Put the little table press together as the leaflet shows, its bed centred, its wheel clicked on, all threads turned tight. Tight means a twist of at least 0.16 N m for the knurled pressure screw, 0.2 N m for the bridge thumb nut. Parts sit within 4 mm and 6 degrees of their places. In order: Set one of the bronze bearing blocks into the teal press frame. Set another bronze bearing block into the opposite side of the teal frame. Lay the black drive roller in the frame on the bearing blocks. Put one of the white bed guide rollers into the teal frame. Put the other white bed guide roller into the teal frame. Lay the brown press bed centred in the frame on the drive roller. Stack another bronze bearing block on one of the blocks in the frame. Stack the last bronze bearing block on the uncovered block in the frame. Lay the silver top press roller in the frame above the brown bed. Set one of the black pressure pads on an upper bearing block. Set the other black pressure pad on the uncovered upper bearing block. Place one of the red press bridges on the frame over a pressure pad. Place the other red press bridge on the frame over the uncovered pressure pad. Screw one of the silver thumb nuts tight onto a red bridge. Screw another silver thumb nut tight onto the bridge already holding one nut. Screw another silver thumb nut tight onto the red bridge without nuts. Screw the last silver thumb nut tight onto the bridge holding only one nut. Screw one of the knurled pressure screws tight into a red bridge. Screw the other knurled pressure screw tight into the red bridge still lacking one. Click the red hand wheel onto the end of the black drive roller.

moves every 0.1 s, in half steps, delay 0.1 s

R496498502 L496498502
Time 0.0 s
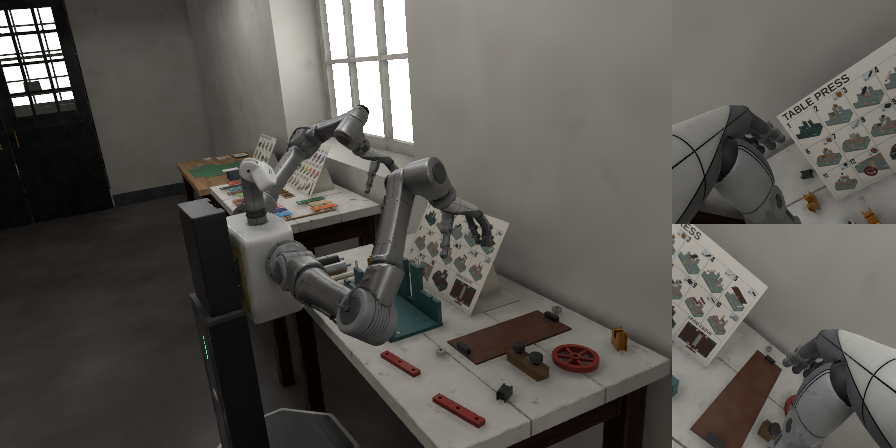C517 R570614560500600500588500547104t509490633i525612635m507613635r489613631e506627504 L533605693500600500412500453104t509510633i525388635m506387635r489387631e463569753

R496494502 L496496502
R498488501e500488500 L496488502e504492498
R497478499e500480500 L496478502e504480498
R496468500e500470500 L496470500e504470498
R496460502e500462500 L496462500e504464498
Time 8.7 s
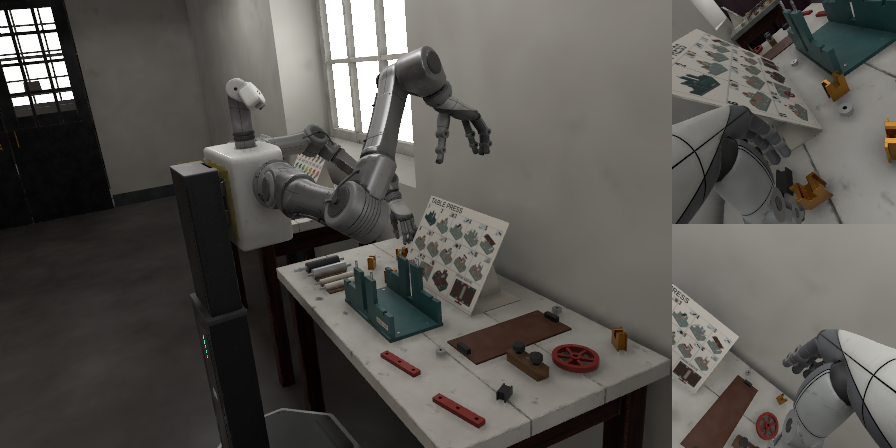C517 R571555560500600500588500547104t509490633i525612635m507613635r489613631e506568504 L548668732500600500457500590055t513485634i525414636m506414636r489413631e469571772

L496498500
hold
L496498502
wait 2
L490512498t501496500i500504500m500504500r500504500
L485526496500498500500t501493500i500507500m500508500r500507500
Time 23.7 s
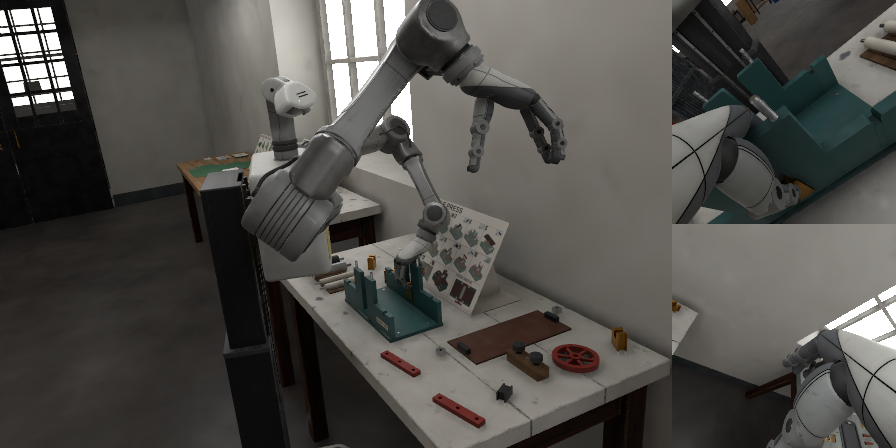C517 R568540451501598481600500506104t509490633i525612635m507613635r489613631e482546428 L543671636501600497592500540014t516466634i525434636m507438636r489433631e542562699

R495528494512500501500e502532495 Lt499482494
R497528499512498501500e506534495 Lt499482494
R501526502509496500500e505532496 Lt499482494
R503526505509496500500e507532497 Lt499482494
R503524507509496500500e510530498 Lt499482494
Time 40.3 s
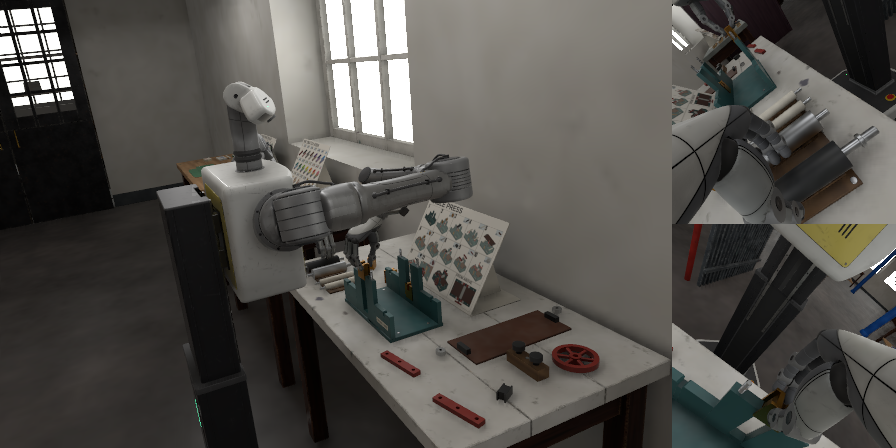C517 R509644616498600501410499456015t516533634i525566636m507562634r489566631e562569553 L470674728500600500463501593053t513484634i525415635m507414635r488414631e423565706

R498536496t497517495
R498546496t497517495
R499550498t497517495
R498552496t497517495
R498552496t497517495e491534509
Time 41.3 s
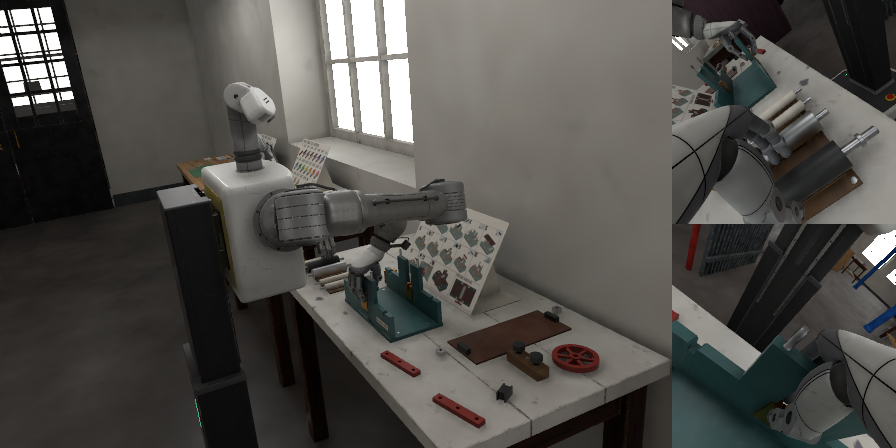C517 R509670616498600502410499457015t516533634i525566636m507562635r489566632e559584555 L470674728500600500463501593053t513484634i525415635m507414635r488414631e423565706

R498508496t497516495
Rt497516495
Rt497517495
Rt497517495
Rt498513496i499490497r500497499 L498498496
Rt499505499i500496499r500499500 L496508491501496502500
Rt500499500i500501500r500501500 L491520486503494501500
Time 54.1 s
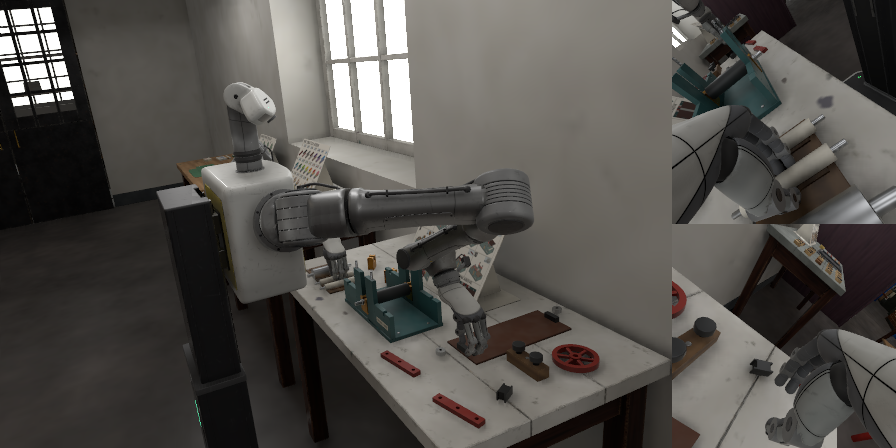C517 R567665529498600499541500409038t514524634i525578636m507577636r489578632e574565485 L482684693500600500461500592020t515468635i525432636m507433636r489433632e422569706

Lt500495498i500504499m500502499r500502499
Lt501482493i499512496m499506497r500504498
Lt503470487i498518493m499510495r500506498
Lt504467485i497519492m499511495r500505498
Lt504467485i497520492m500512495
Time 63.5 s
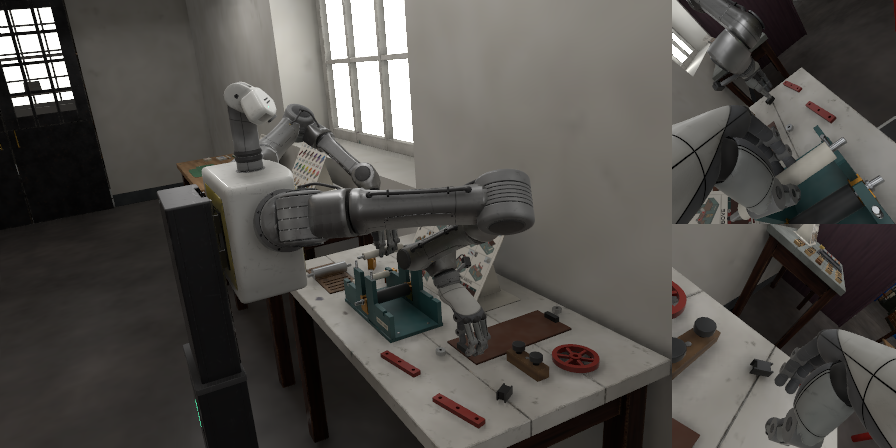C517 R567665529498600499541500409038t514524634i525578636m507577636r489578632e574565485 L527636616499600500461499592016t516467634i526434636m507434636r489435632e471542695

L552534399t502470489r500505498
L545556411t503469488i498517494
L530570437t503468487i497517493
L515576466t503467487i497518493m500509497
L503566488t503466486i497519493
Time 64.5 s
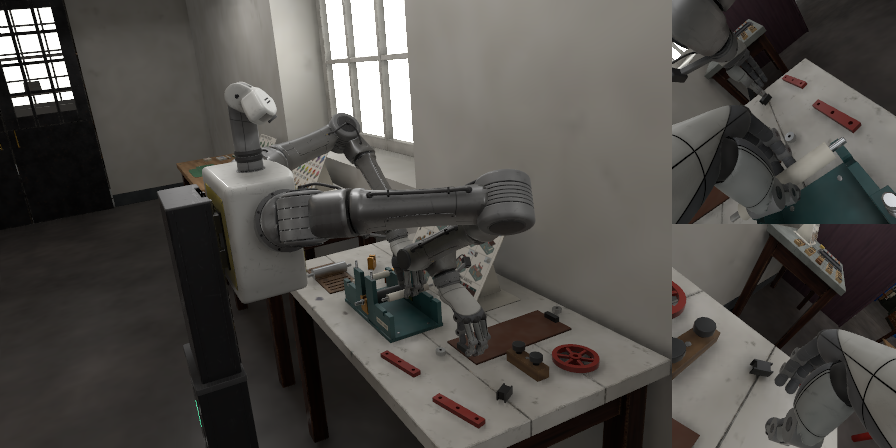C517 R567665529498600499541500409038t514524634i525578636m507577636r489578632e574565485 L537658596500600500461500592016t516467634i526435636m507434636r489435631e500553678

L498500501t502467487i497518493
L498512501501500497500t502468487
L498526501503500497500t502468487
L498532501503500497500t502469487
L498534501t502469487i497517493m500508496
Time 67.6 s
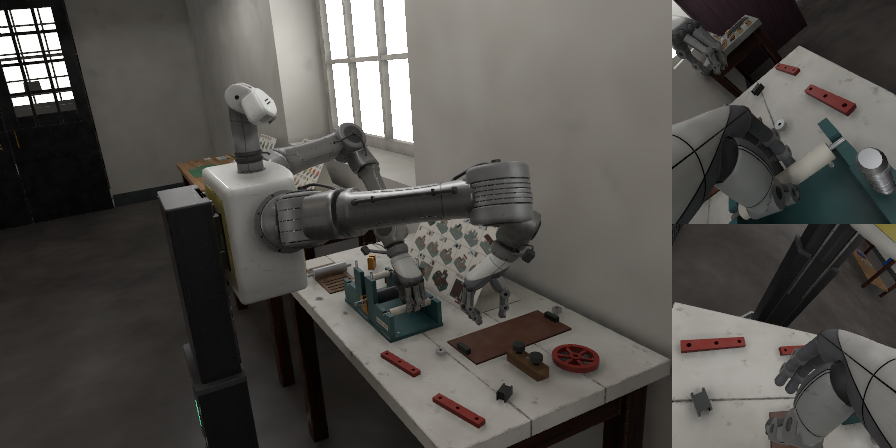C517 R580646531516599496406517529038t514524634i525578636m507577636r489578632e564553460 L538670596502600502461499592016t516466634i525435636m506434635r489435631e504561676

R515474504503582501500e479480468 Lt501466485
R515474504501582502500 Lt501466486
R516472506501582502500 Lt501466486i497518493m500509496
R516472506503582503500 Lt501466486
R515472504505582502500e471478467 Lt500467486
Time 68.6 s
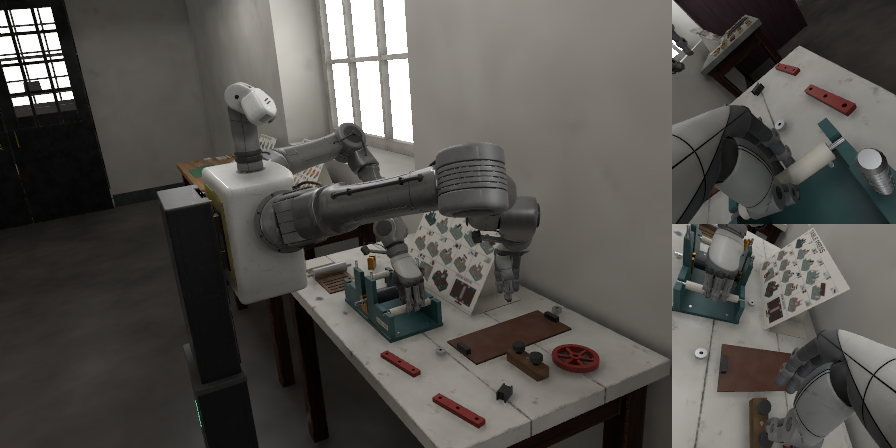C517 R590633533497600492530508595038t514524634i525578636m507577636r489578632e548542441 L538670596502600502461499592016t516466634i525435636m507434635r489435631e504561676

R511478504511576495500 Lt500467486
R508486503508564494500 Lt500467486
R505496502506546493500 Lt500467486
R501500502504526494500 Lt500466486
R499498503 Lt500466486
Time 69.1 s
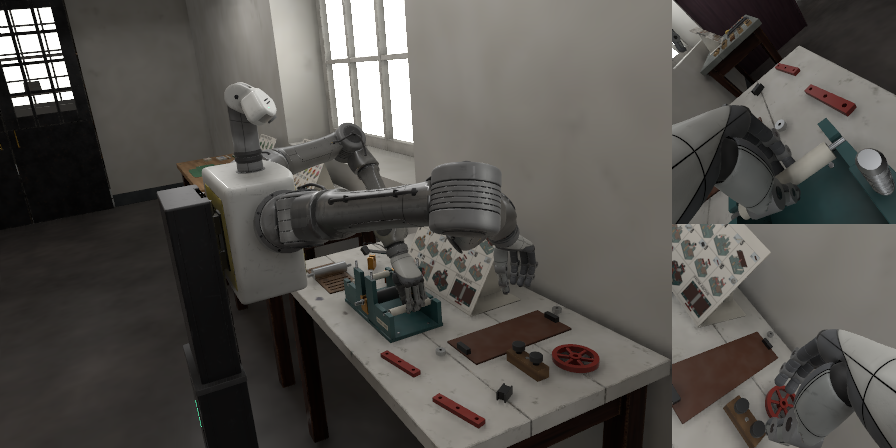C517 R593630533500600500573500569038t514524634i525578636m507577636r489578632e546548437 L538670596502600502461499592016t516467634i525435636m507434635r489435631e504561676

Lt500466486
R496498502500500500500 Lt500467486
Lt500467486
Lt500467486
Re505484511 Lt500466486
Re507472515 Lt500466486
Re507464521 Lt500466486
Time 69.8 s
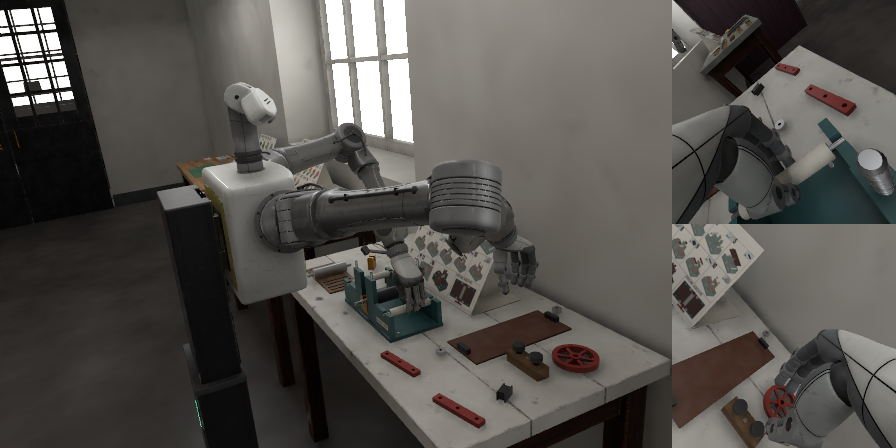C517 R593630533500600500573500568038t514524634i525578636m507577636r489578632e546545438 L538670596502600502461499592016t516466634i525435636m507434635r489435631e504561676

Re508464523 Lt500467486
Re507462525 Lt500467486
Re507462525 Lt500467486
Re507464525 Lt500466486
Re508464527 Lt500466486
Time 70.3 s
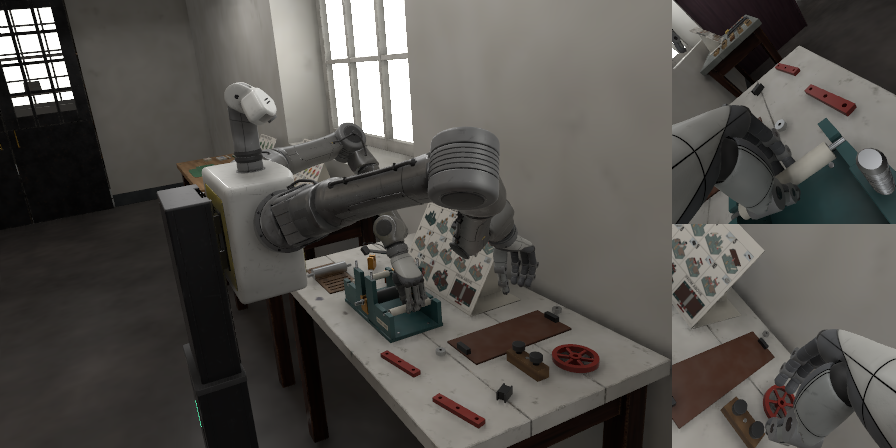C517 R593630533500600500573500568038t514524634i525578636m507577636r489578632e547535443 L538670596502600502461499592016t516467634i525435636m507434635r489435631e504561676

Re508462532 Lt500466486
Re506470528 Lt499467486
Lt499467486m499509496
Lt499467486
Lt499466486
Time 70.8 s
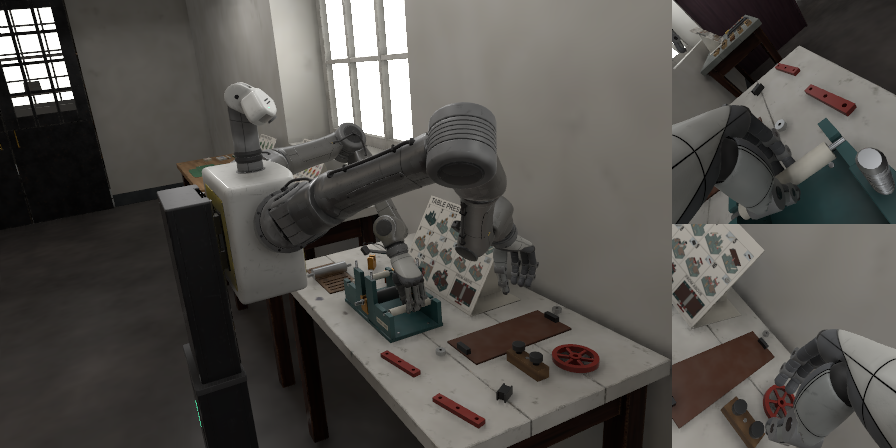C517 R593630533500600500573500568038t514524634i525578636m507577636r489578632e548530447 L538670596502600502461499592016t516467634i525435636m507434635r489435631e504561676

Lt499466486
Lt499471489i498516494m499508497r500505498
L497500499500500500500t499487497i499507498m500503499r500502499
Lt500501500i499500500m501500500r500499500
L496500502i500499500m500499500
L496500502i500499500m500499500r500499500
Lt500500499i500499500m500499500r500499500
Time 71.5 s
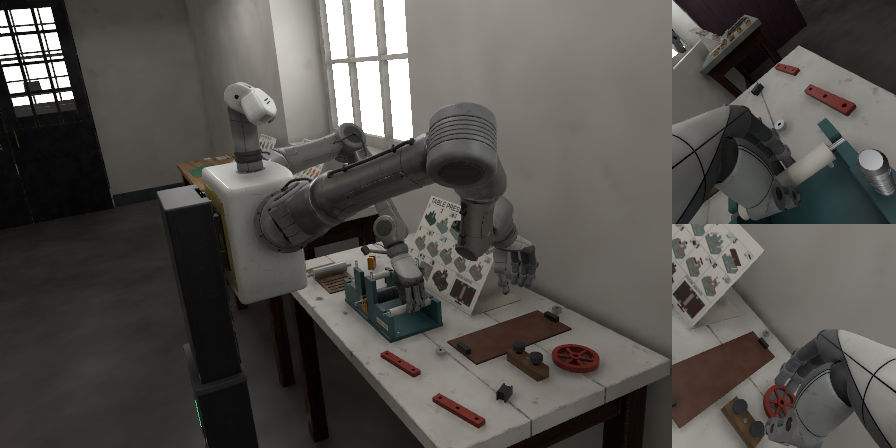C517 R593630533500600500573500568038t514524634i525578636m507577636r489578632e548530447 L538671596502600502461499592020t515469635i525433636m507433636r489433632e504561676

Lt500501500i500498500m500498500r500497500
L497482499t499505500i500493500m500494500r500493500
L498462501500502500500t499507500i500492500m500492500r500492500
L510458507500524500500t499504500m500494500
L525464515500552500500i500498500
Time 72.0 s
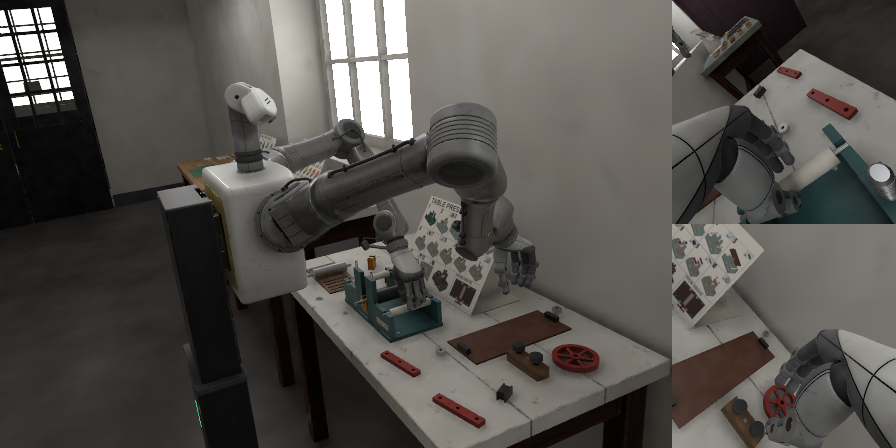C517 R593630533500600500573500568038t514524634i525578636m507577636r489578632e548530447 L539665596502600502468499595034t514475634i525425636m507425636r489425632e501560679

L535472528500570500500t500499500
L539478528498578501500
L542482525498580501500
L543482522500580500500
L543480522500580500500
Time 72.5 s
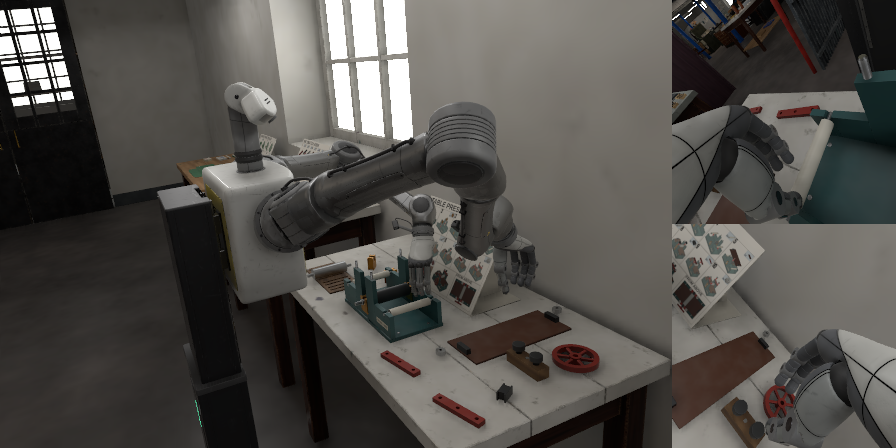C517 R593630534500600500573500568038t514524634i525578636m507577636r489578632e548530447 L550659604503600499538500592033t515474634i525425636m507424636r489425632e502576677

L544480524502580499500
L545480525502580499500
L545478525502580499500
L545476525504580498500
L543476526504580498500
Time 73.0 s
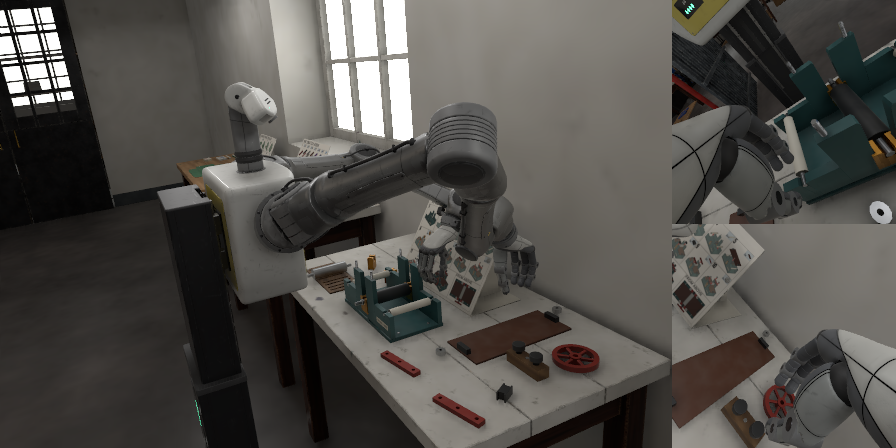C517 R593630534500600500573500568038t514524634i525578636m507577636r489578632e548530447 L562653610502600496591500541033t515474634i525425636m507424636r489424632e517575658

L542476525504582498500
L542478525504578498500
L533488520504564498500
L522500514504544498500
L510504508504526498500
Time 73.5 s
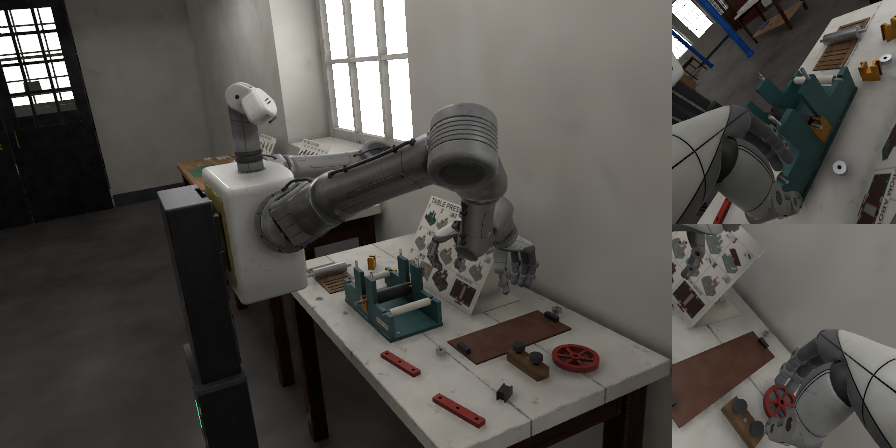C517 R593630533500600500573500568038t514524634i525578636m507577636r489578632e548529447 L572649616499600495598500480033t515474634i525425636m507424636r489424632e525572641

L502502504
hold
L498498501
hold
hold
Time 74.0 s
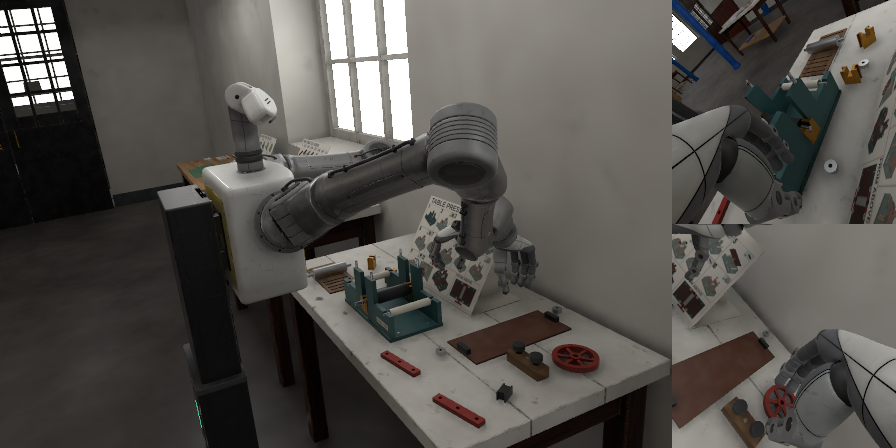C517 R593630533500600500573500568038t514524634i525578636m507577636r489578632e548529447 L573650616499600497597500475033t515474634i525425636m507424636r489424632e525571639

B502500492
B508501477
B514503459
L500500500 B518503447
B520503441
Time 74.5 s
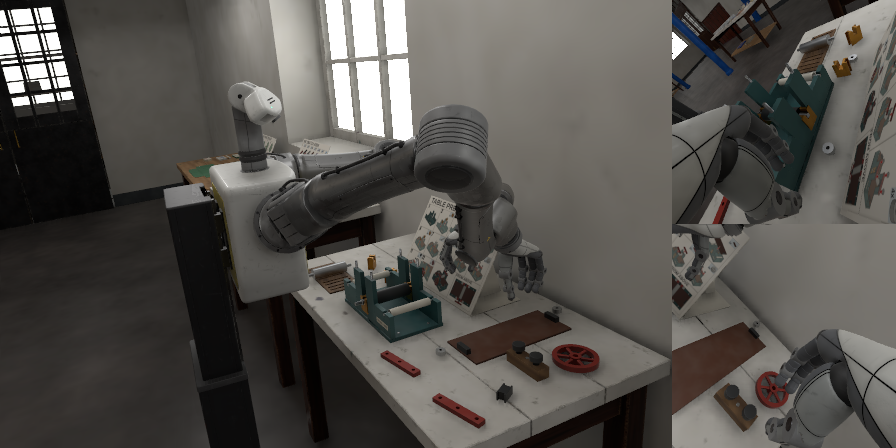C517 R595630519500600500580500560038t514524634i525578636m507577636r489578632e540530438 L584650603499600497594500465033t515474634i525425636m507424636r489424632e539572631

B519503443
B516502451
B511501466
B505501484
hold
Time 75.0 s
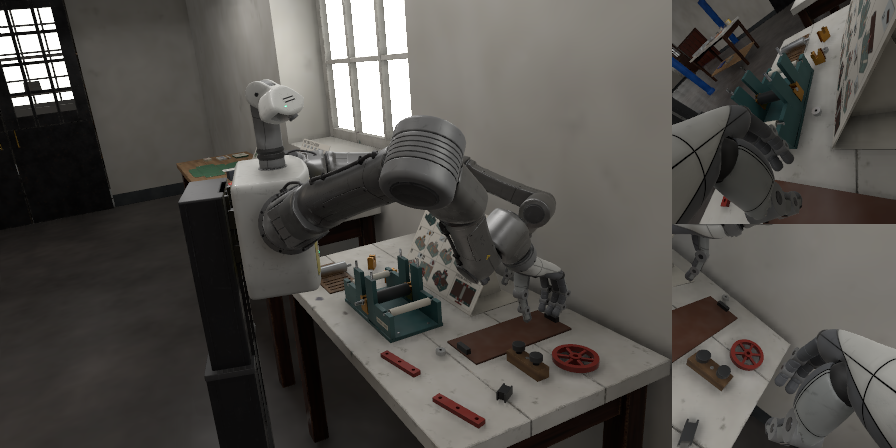C517 R595630498500600501588500547038t514524634i525578636m507577636r489578632e528530427 L598650583498600497587500451033t515474634i525425636m507424636r489424632e557571618

hold
hold
hold
hold
hold
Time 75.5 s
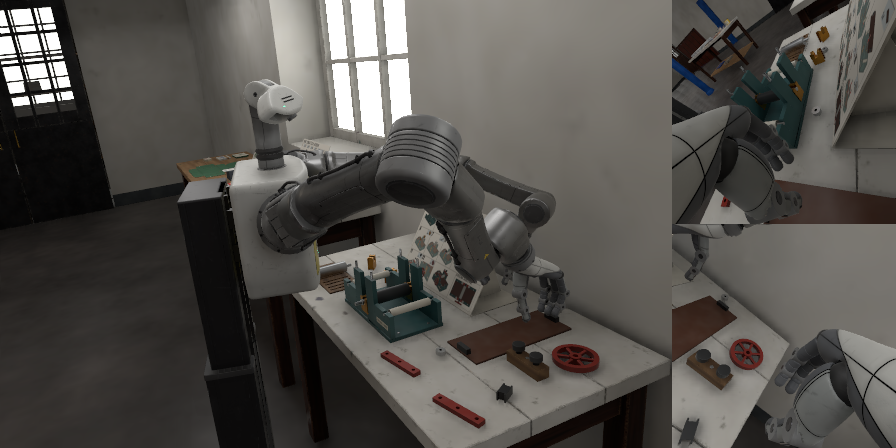C517 R595630499500600500588500547038t514524634i525578636m507577636r489578632e529530427 L598650584498600497587500451033t515474634i525425636m507424636r489424632e557571618

hold
hold
R490506520t501504501i500495500m500496500r500496500 L506500504500516500500t501497500i500503500m500503500r500503500
R481522540500502500500t500504499i500496499m500498499r500495500e531534505 L519504507500536500500t501492498i500506498m500503499
R473546561t501517496i499489497m499495498e550570508 L534518511502558499500t500499500i500503500m500502500r500502500
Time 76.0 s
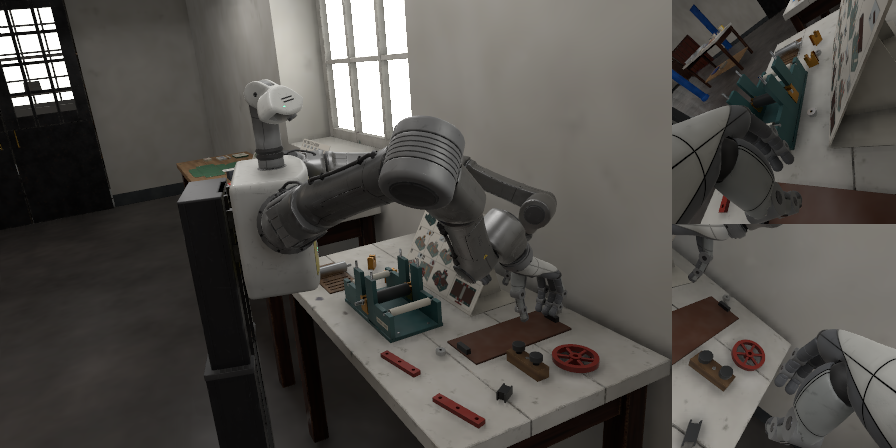C517 R593632503500600500589500546032t515526634i525574636m507575635r489575632e532532428 L600650584498600497580500440028t515471634i525428635m507427635r489427632e557571615

R466566580500504500500t500502500i500498500m500498500e568588519 L544530515501574497500t500495499i500504499m500502499
R462576590t500509498i499495499m500497499 L549536515501584497500t501489498i499507499m500504499
R460578594501504497500t501518494i499490497m500494498 L550536517501586497500t499500500i499500500m500501500
R457578597501504497500t499497501i500501501m500501501 L548534518501586497500t499505501i500496501
R455576598500504500500t498490503i501506502m500501502e582580586 L550532517500586496500m500498501
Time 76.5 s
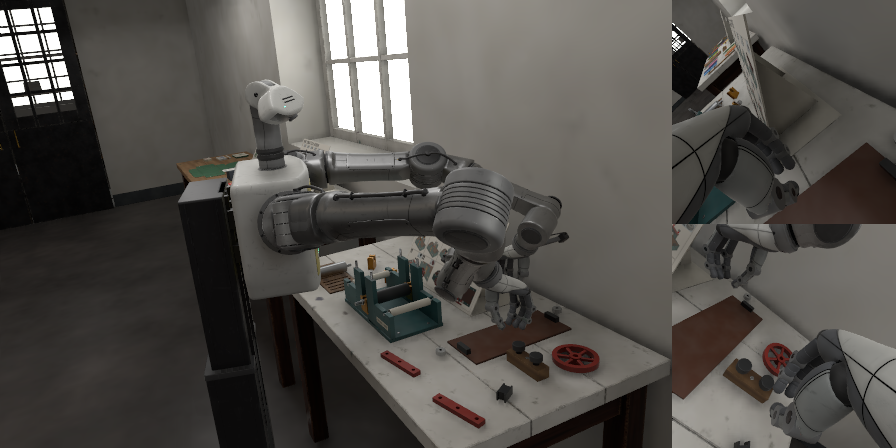C517 R584653526500600500590500543006t518544630i524564633m507570633r489573632e553556440 L613660588497600499517500401021t516467633i524430635m507429635r489427632e557571609

R457570597500504500500e573576596 L550530517500586496500
R457566597e562582599 L550530517500586496500
R461558591502502499500e546578594 L550530517498584496500
R465548580502504499500e533568586 L550526517498584496500
R471538562 L547526516498586496500
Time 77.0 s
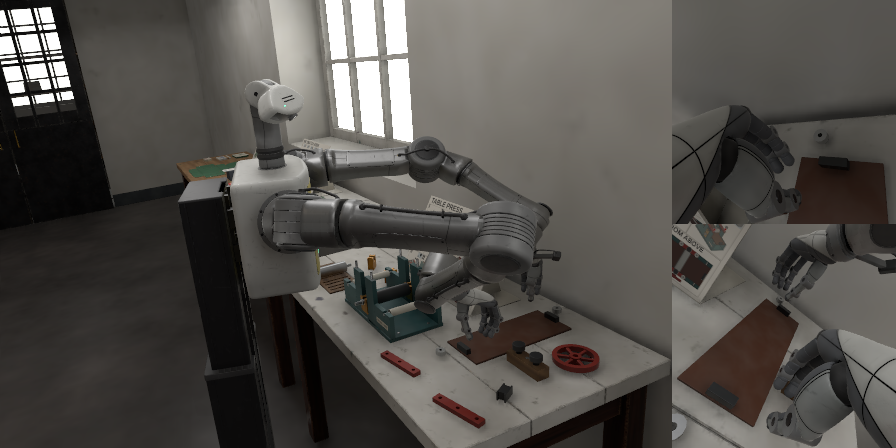C517 R573670551500600500592500540026t515529634i525572636m507572636r489573632e568576466 L628669592499600501440500420027t515471634i525428636m507428635r489427632e557568617

R481530540 L542524516498582496500
R490516520 L534522511497564497500
L523518507497544497500
L509512505499524498500
L502502504499508498500
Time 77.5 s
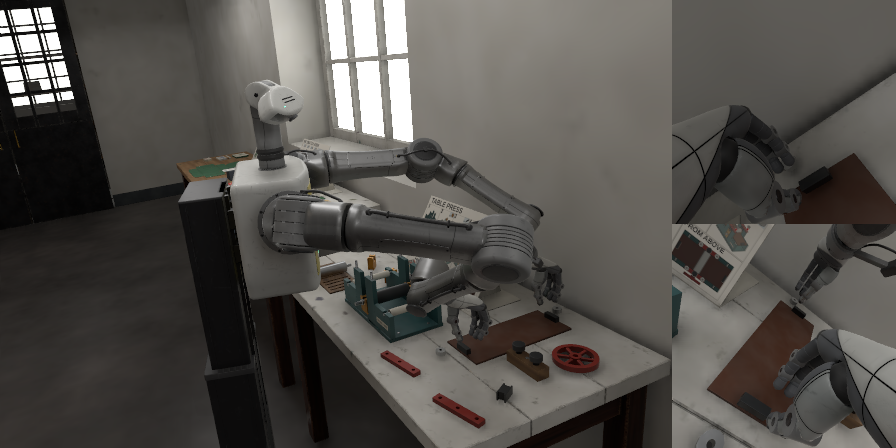C517 R571675557500600500592500540026t515529634i525572636m507572636r489573632e569582472 L637674595499600501408500460027t515471634i525428636m507428635r489427632e557571626

R497498499
hold
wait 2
L495498503
L495500503
hold
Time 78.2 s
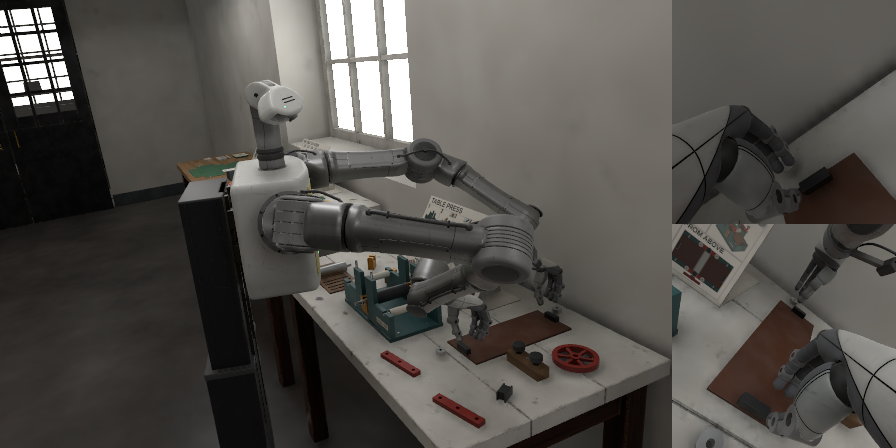C517 R571675557500600500592500540026t515529634i525572636m507572636r489573632e569582471 L637675595500600500408500460027t515471634i525428636m507428635r489427632e556571627

hold
hold
R494512507 L501510493
R493526514 L504522485
R495532513497500499500e502526523 L504530485
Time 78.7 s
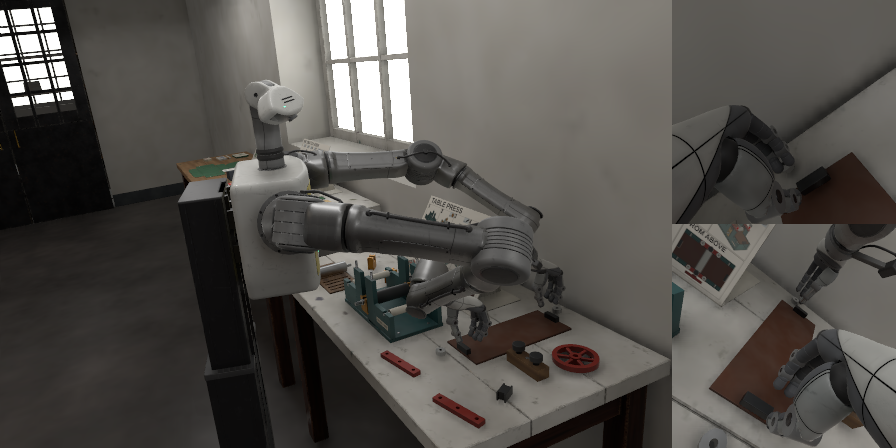C517 R570677558500600500592500540026t515529634i525572636m507572636r489573632e569585473 L637677593500600500408500460027t515471634i525428636m507428635r489427632e557575625

R496534511e501524522 L503532488
R496532506e499522512 L499532494
R495526503 L497526497
R496514500 L496514500
hold
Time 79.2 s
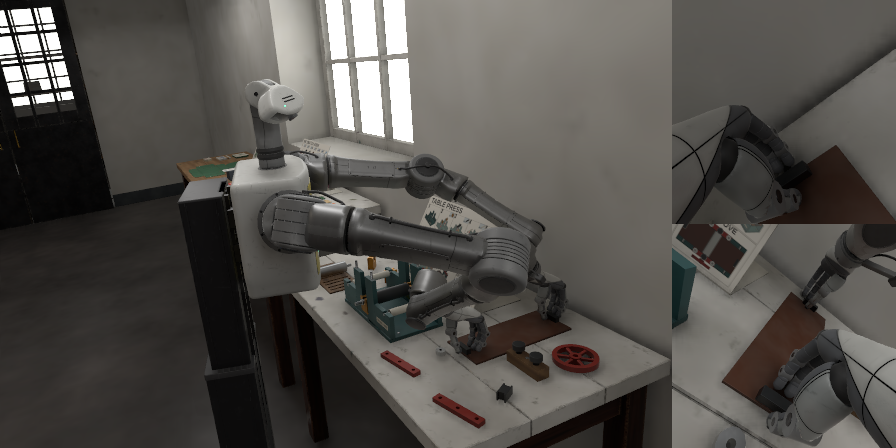C517 R570685559500600499592500540026t515529634i525572635m507572636r489573632e569590476 L638685591500600500408500460027t515471634i525428636m507428635r489427632e556582621

R498500501
hold
Rt500503500i500498500m500498500r500497500 Lt500498500i500502500m500502500r500502500
Rt501506500i500495500m500494500r500494500 Lt501495500i500506500m500505500r500505500
Rt501506500 Lm500505500r500505500
Rt501505500i500495500m500494500r500494500 Lt501496500i500506500m500505500r500506500
Rt501504500i500495500m500494500r500494500 Lt501496500i500506500m500505500r500506500
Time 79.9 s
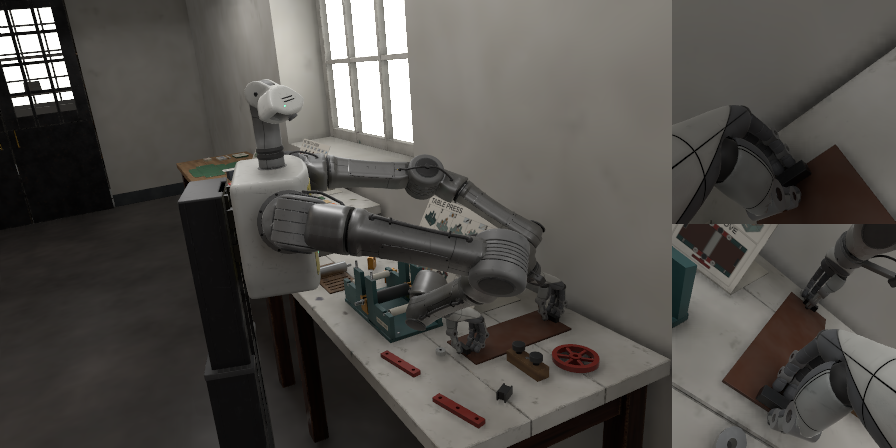C517 R570685560500600499592500540016t516534634i525568635m507566636r489568632e569591476 L638685591500600500408500460018t516467634i525433636m507432635r489432632e556582621

Rt500499500i500495500m500494500r500494500 Li500506500m500505500r500506500
Ri500494500m500494500r500494500 Lt501496500i500502499m500506499r500506500
Ri500494500m500500499r500494500 Lt500501500i500500499m500506499r500506500
Ri500494500r500494500 Lt501490497i499507498m500502499r500505500
Rt500503499i500497499m500499499 Lt502477492i498514495m499505497
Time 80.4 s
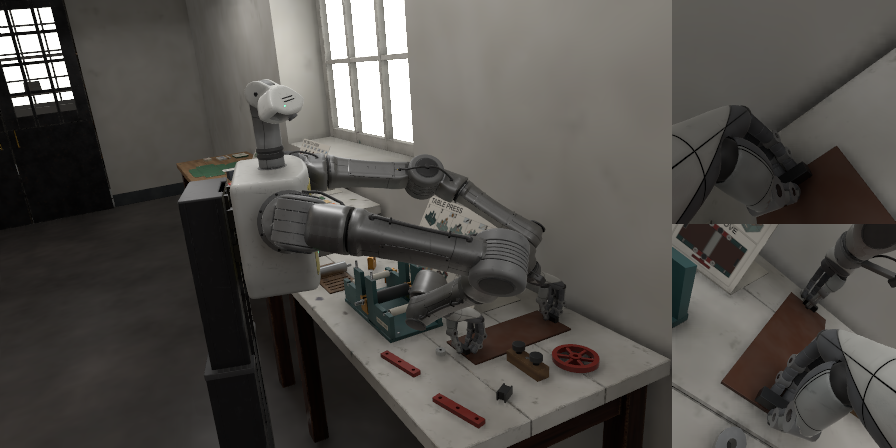C517 R570685560501600499592500540012t516533635i525560636m507561636r489558632e569590476 L638685591500600500408500460012t516466634i525437635m507438636r489441632e556582621

Rt502514496i499494497m500494499r500497499 Lt504467486i497519493m499508496
Rt503526491i497488494m499491497 Lt504468486m499508496
Rt504534486i496482492m499489496 Lt504468486i497519492m500509496r500501500
R498496501t504533486m499490495 L499494503t503469487
R498492501t503532487m500489495 L498490501t503469487
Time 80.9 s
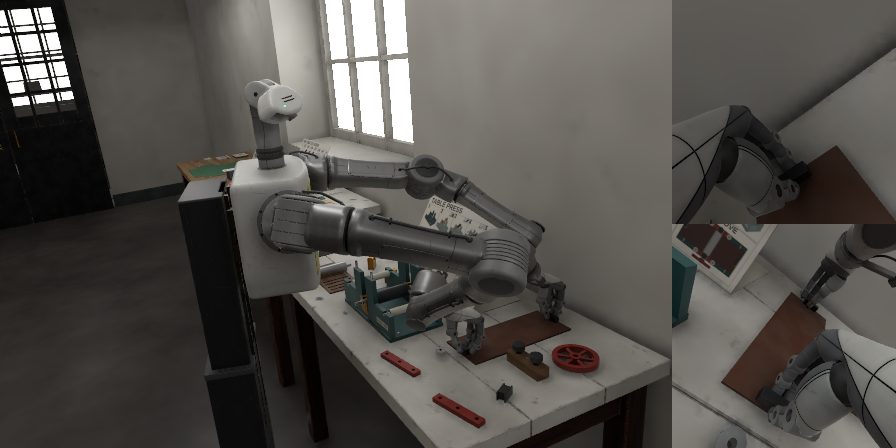C517 R570685559500600499592500540008t516536634i524560635m506561636r489554631e569590476 L638685591500600500408500460008t516463634i526439636m507438635r489444632e556582621

R498484501t503531487i498481492 L496482502t503469487
R497476499t503531487 L496474502t503469487
R497472499t503531487 L496470502t503469487
R496472500t503531487m498488494 L496470502t503469487
R496480502t503531487i495482492e503484503 L496478502t503469487
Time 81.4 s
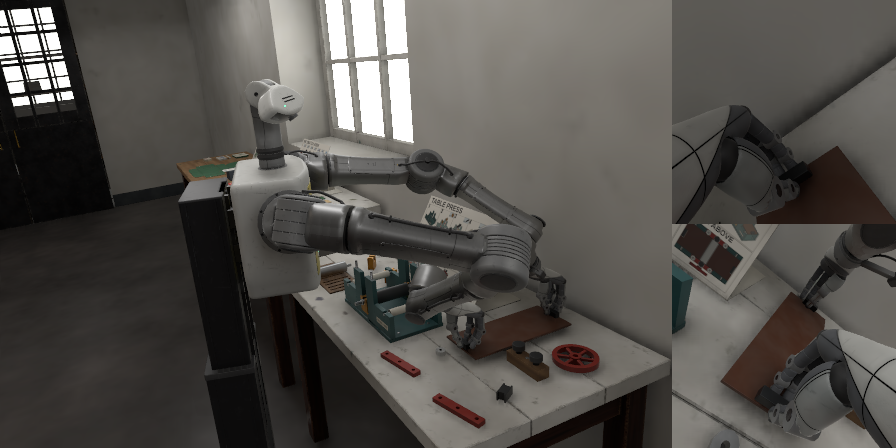C517 R570679559501600499592500539008t516536634i527560636m507561636r489554631e569587475 L638680591500600500408500460008t516463634i526439636m507438635r489444632e557577622

Rt503531487e503488503 L496488502t504469486
Rt503531487 Lt504469486
Rt503531487 Lt504469486
R497496499t503531487 L497494499t504469486i495520491
R498484496t503531487 L498482496t504469486
R500466491t503531487 L500464491t504469486
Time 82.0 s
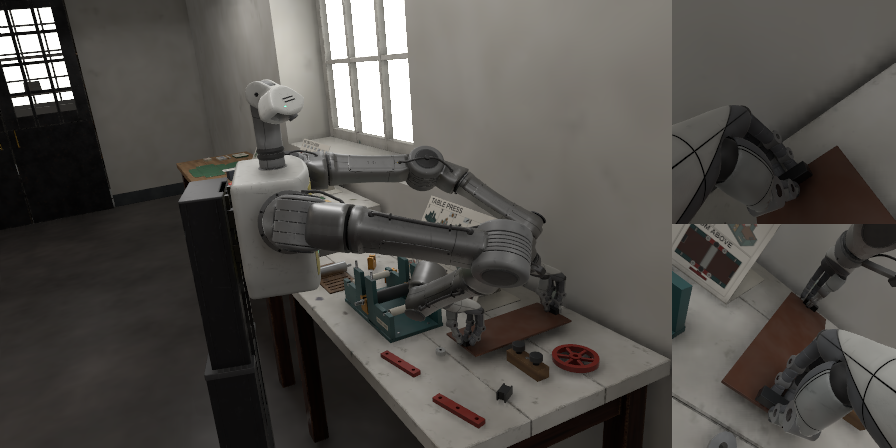C517 R570678559501600499592500540008t516536634i525560636m506561636r489554631e570585475 L638678591500600500408500460008t516463634i524439636m507438635r489444632e557575623

R504444485t503531487e501448479 L503442483t504469486
R508426479t502530487e499432474 L508424479t503469486m499508496
R509416476t502531487e494424463 L509414476t503470487
R508412474t502530487e490420460 L506410475t503470486
R508412474t502530487e485422463 L508410474t503470486
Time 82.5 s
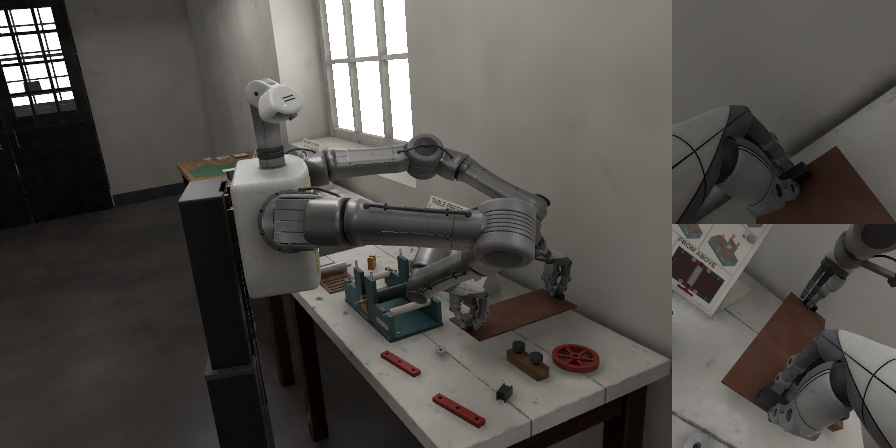C517 R572661554501600500592500540008t516536634i525560636m506561636r489554631e568567466 L641661586500600500408500460008t516463634i522439635m506438635r489444632e557563622

R508412474t502530487e480422461 L507412477t503470487
R503414474500496500500t502530487m500487493e473420462 L498410486500494500500t503470487
R498420472498490501500t502530487 L485418496500490500500t502470487
R491436476498482501500t502530487 L467434515500482500500t502470487
R484458481500476500500t502530487e467444462 L452458533498476501500t502470487
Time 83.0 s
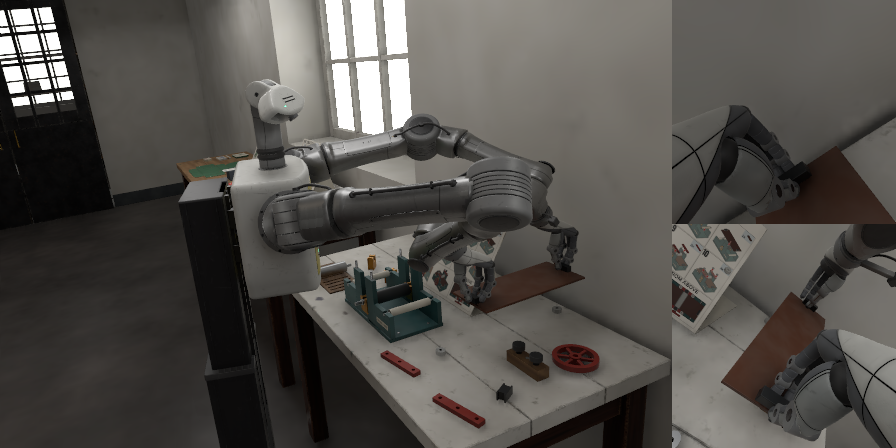C517 R573637546500600500588500547008t516536634i525560636m506560636r489554631e560548454 L639637583501600500411501454008t516463634i522439636m506438635r489444632e555549623

R483476483500474500500t502530487e472440482 L443476544498472501500t502470487
R482486489498472501500t502530487e477448493 L440486547501472502500t502470487
R483494492498472501500t502530487e482470489 L439494548501472502500t501470487e489470518
R485496492500474500500t501530487e483488483 L436498547501472502500t501470487
R486498493501474502500t501530487 L434498544501472502500t501470487
